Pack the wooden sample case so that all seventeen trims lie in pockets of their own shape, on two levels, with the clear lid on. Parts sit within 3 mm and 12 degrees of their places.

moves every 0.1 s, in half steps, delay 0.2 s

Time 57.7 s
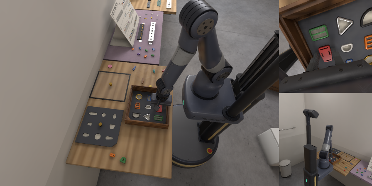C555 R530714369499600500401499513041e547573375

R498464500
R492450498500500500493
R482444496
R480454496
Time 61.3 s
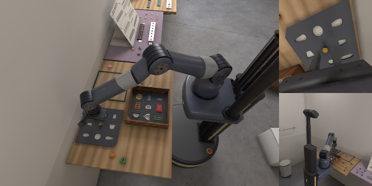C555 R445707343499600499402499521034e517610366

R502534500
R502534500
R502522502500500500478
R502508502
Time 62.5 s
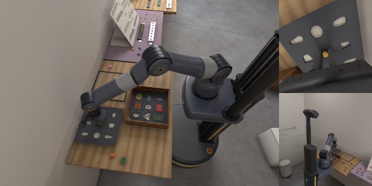C555 R445705343499600499402500522019e518609366

R562460529500538500500
R584486537500554500500
R598494541500562500500
R604496545500564498500
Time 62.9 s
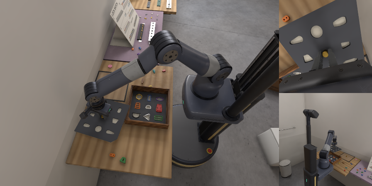C555 R456696348499600499412499547019e527593370

R604496545500566498500
R604498545500566498500
R606498545500566500500
R602496545500564500500
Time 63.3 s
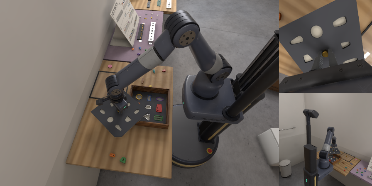C555 R479696357499600499445500584019e539579375

R602496545500566498500
R604498545500566498500
R598498543500562498500
R580498535500550500500
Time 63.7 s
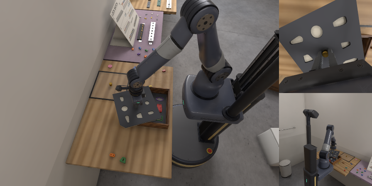C555 R501696367499600499492501600019e551570380

R556500525500536500500
R530512514500520500500
R510520504498506502500
R500518500
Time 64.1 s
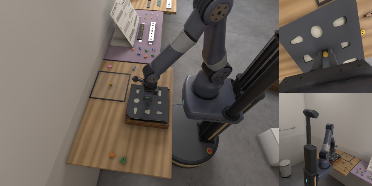C555 R513697373499600499521501598019e557566383

R500510500498500504500
hold
hold
R500498502
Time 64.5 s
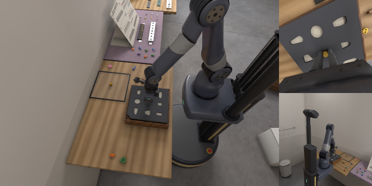C555 R513700372496600498521503598019e555567382

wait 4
R502500500
R502500500498500500500
hold
R500498502
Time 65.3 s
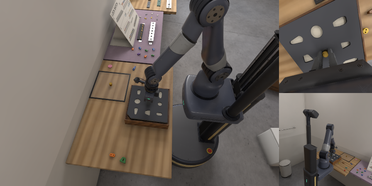C555 R513700372496600498521503598019e555567382

hold
hold
R502498502500500502500
R502502502500500504500
R502504500
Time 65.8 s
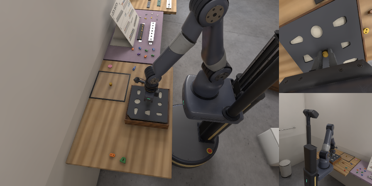C555 R513700372496600497521504598019e555567383

R502506500
R502506502
R504506504
R504506502
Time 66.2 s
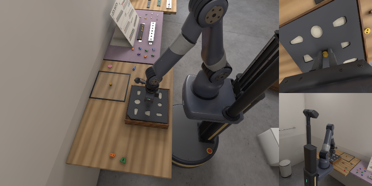C555 R513702372495600497521504598019e554568382

R502508502
R500510502
R500510500502500498500
R500510500
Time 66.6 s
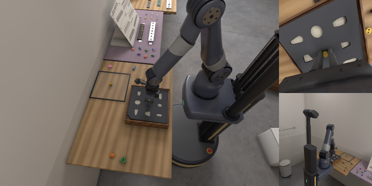C555 R513704373495600497521504598019e552569382

R500510500502500498500
R500508502
R502508502500500498500
R502508502500500498500
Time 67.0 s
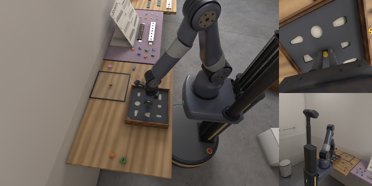C555 R513706372497600499521502598019e549571381

R500510500
R500510500
R502506502
hold
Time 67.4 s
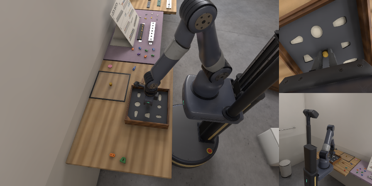C555 R513709372498600499522501598019e547572380

R502500500500500500500
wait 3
R500500502500500498500
hold
hold
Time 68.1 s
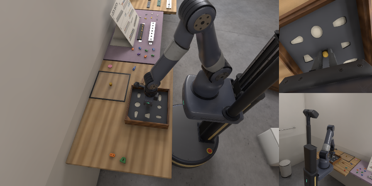C555 R513709372498600499522501598019e546572380

R502500502500500498511
hold
R502496502
R500490500
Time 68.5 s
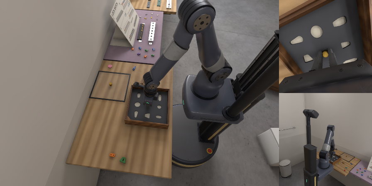C555 R513709373499600499522501598029e546573380

R500474500
R502458506
R504454524500496500500
R508462548500494500504
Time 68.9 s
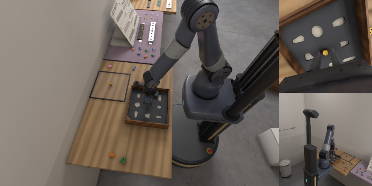C555 R513704373499600499522501598030e551570381

R509478576500490500500
R511492596502486500500
R513500606502484500500
R513500604500484500500
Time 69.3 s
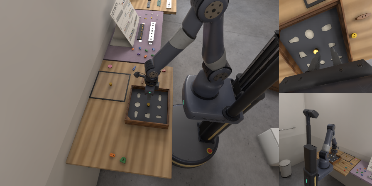C555 R515699388499600499514501599034e556566390

R513500602500486500500
R511504590502488500500
R507528560502492500500
R504550530502496500500
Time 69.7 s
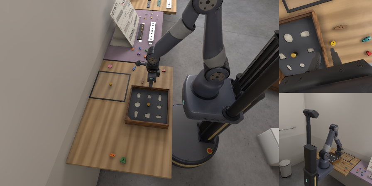C555 R518699409499600499504501600034e557566401

R502560510
R500552502
R500528500
R500508500
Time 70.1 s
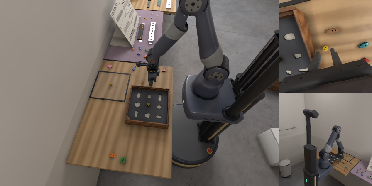C555 R518711413499600500502500600034e547573405

hold
hold
R502514500
R502526500
R500526500
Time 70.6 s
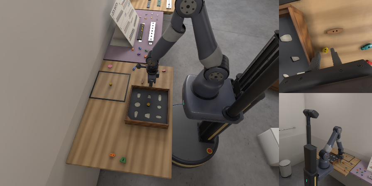C555 R518712413499600500502500600034e545574406

R500518500500500500483
R502510500
hold
hold
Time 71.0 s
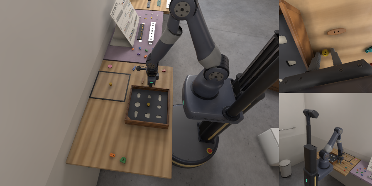C555 R518717413499600500502500600027e541577407

R502496502
R502476502
R502454500500500500494
R502428494500498500500
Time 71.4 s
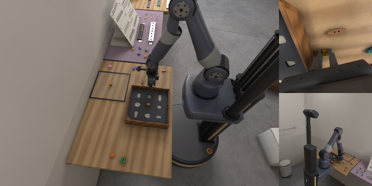C555 R518717413500600500502500600021e542576407

R504418482500496500500
R514440450500492500500
R523472418500486500500
R529494398500482500500
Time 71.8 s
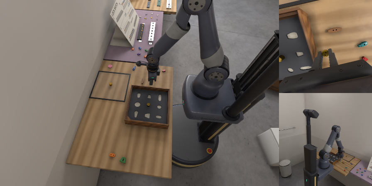C555 R519701410499600500500500600021e557566400

R531500392498480500500
R531500392498480500500
R529502392498480500500
R525510412498484500500
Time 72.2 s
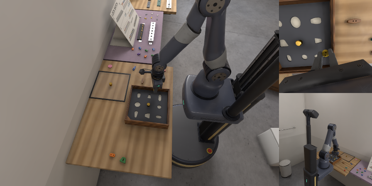C555 R525700388499600501486499599021e561564388

R519522436498488500500
R510540466
R504550490
R502538500
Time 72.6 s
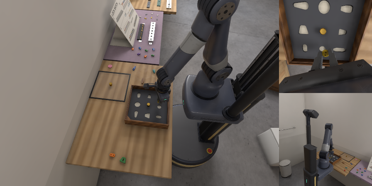C555 R529703371499600500476499597021e557566379

R500518502498500500500
hold
hold
hold
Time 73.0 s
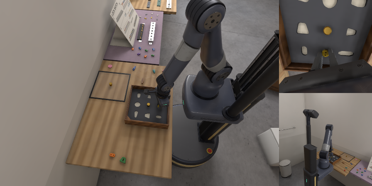C555 R530710371499600499476500597021e551570378

R502498500500500500510
R502498500500500500506
hold
hold
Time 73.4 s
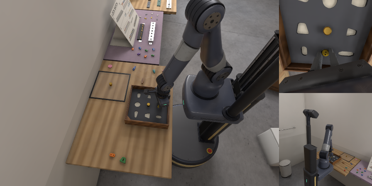C555 R530710370499600499476500597030e552570378

R500498502
R500494502
R502482502
R502466504
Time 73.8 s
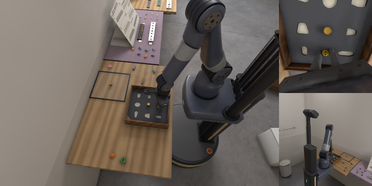C555 R530709371499600499476500597027e552569378

R506458524500498500500
R511464558500494500500
R517478588500490500505
R521490608500488500500
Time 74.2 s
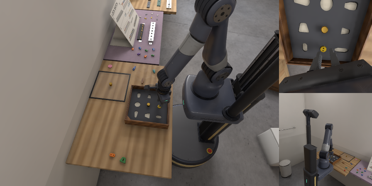C555 R531702376499600499474500596027e561564384

R523498620502488500500
R523500622502488500500
R523500622502486500500
R525500622502486500500
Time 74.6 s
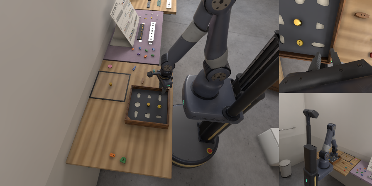C555 R535701401499600499465500594032e565563397

R523500620502486500500
R523500622502486500500
R523512620502488498500
R523532620502488498500
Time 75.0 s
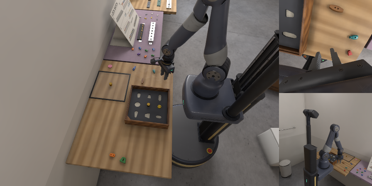C555 R540700427499600499456500590032e568564410

R519546600502490500500
R513552570504492500500
R508540536
R504520512
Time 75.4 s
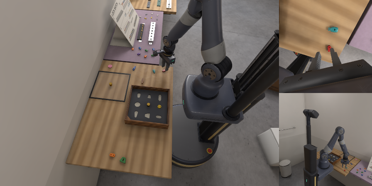C555 R544709448499600500449500586032e564571427

hold
R500500500500500500500
hold
hold
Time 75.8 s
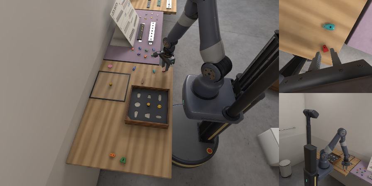C555 R545712450499600500449499586032e562573430

R500514500
R500526500
R500526500
R500518498500500500482
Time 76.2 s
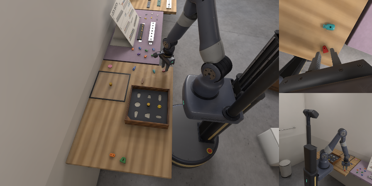C555 R545714450499600500449499586032e560575432

R500508500
hold
hold
R500496498
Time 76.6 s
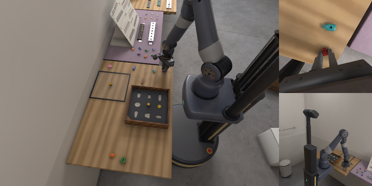C555 R545717450499600500449499586018e559576434

R500478498500502500494
R498454494500506500500
R490430478500522500500
R480418460500542500500
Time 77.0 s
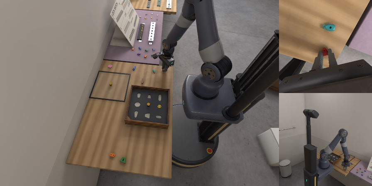C555 R544712449499600500451499587018e562573430

R475442444500558500500
R471474434500568500500
R469494434498570500500
R469498432498572500500
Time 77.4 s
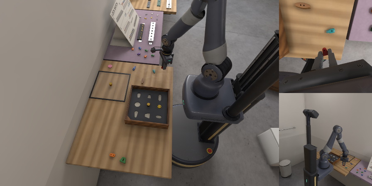C555 R539700438499600501488499599018e567565415

R469500432498572500500
R467500432498572502500
R467500432500572502500
R469500432500572500500
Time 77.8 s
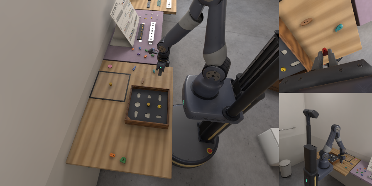C555 R532699423499600501541500591018e564564407

R469502432498572500500
R469502434498572502500
R467500434498572502500
R467500432498574500500
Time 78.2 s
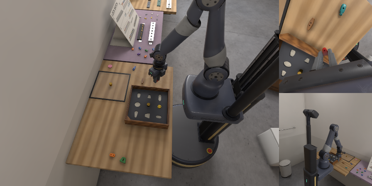C555 R525700408499600501582500557018e560565400

R469500432498572500500
R469502436500568502500
R477510448500556500500
R482522464498542500500
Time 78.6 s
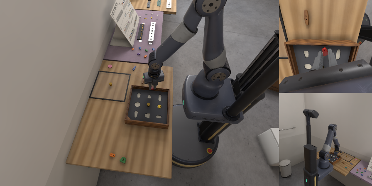C555 R518700393499600500600501507018e557566392

R490540482498522500500
R496550494500508502500
R500538500
R502518500
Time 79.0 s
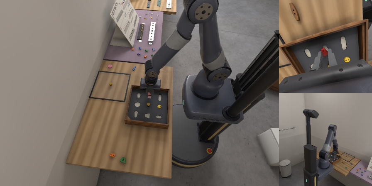C555 R515708388499600500599501487018e548571389

hold
hold
R502498502
R502494502498502498500
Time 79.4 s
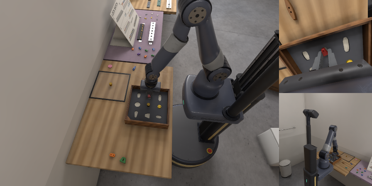C555 R515709388499600500599502487018e546572389

R500494500498512500500
R500496498500522500500
R502498500500526500500
R502500500500526500500
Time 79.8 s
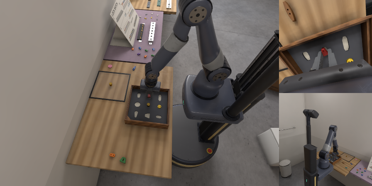C555 R515709388499600500598501478018e547572389

R502502500500518500500
R502506500
hold
R500504500
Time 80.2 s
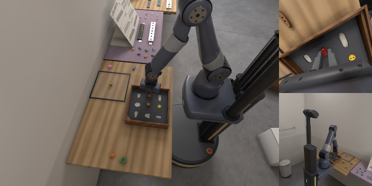C555 R515709388499600500594501466018e546572389

hold
hold
hold
R502498502500500500510
R502498502500500500506
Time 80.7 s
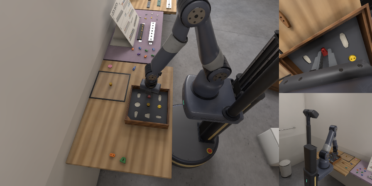C555 R515710388499600500594500466018e545572389

hold
hold
R500498500
R500496500
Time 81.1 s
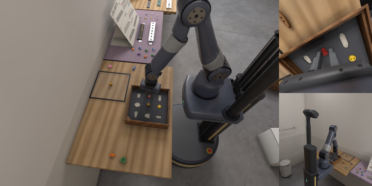C555 R515710388500600500594500466024e546572389

R502482502
R502464504
R506458522500494500500
R509464552500488500500
R515476582500482500505
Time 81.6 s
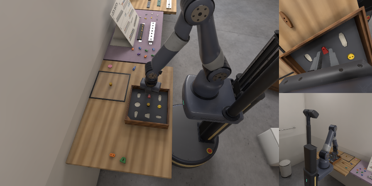C555 R515705388499600500594501467024e552568390

R519490598500478500500
R521498610500476500500
R521500614502476500500
R521500612502476500500
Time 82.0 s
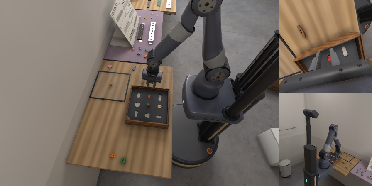C555 R518701406499600499598501480029e556566401

R521500610502476500500
R521512610502476500500
R521530610502476500500
R517546592502478498500
